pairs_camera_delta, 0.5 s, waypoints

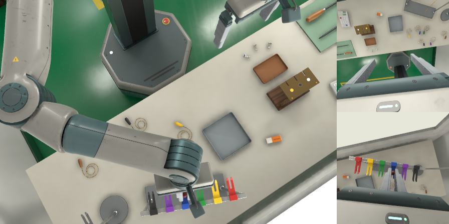R 44 227 774, 6 51 86, -98 17 -3, 11. L 181 -207 701, 0 19 98, -85 52 -10, 128. Camera 1931, 0 -20 -98

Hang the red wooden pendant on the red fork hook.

R: position x=+0 y=-3 z=-6 grip=-11 | L: position x=+0 y=+0 z=+0 rotation rx=-0.1 ry=+0.0 rz=+0.0
